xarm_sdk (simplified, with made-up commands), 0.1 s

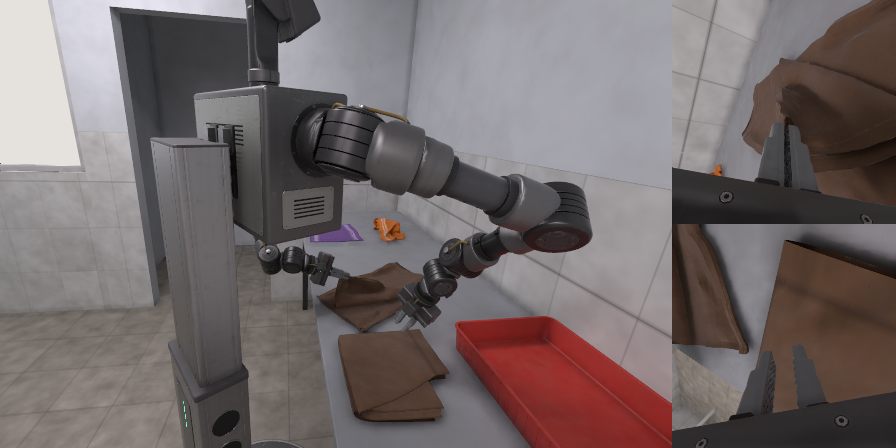R 378 -182 90, -1 44 -90, 3 -90 -44, 19. L 429 130 102, 85 -38 -37, -40 -1 -91, 3. Base. Camera -292 -658 638, 61 73 -30, 77 -63 4
right.set_servo_cartesian([378.3, -182.1, 90.5, -154.0, -0.2, 1.9])
right.set_gripper_position(143)
left.set_servo_cartesian([428.7, 129.9, 101.8, -112.0, -9.2, -110.4])
left.set_gripper_position(21)
base.move(0.0, 0.0, 0.0)

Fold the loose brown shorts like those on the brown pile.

right.set_servo_cartesian([378.2, -181.9, 90.5, -154.0, -0.2, 1.9])
left.set_servo_cartesian([427.2, 123.9, 103.7, -112.1, -9.2, -110.4])
left.set_gripper_position(14)
base.move(-0.1, 0.0, 0.0)
